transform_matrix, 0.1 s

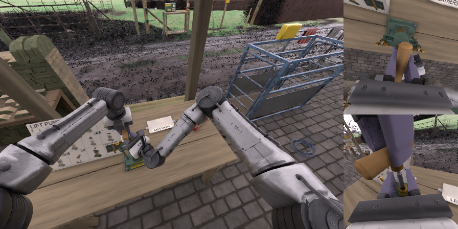R 588 -102 1017, 98 19 -1, 19 -98 1, 26. L 589 -102 1079, -1 0 -100, -40 -92 0, 22. Base. Camera 219 -53 1515, 50 -45 -74, -66 -75 0
right matrix: 0.006 0.192 0.981 0.588 0.008 -0.981 0.192 -0.102 1.000 0.006 -0.007 1.017; gripper: 0.026
left matrix: 0.917 -0.398 -0.007 0.589 -0.398 -0.917 -0.001 -0.102 -0.006 0.004 -1.000 1.079; gripper: 0.022
base: 0.000 0.000 0.000

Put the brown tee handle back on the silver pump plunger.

right matrix: 0.006 0.192 0.981 0.588 0.008 -0.981 0.192 -0.102 1.000 0.007 -0.007 1.017
left matrix: 0.917 -0.398 -0.008 0.589 -0.398 -0.917 -0.002 -0.102 -0.006 0.005 -1.000 1.072; gripper: 0.000
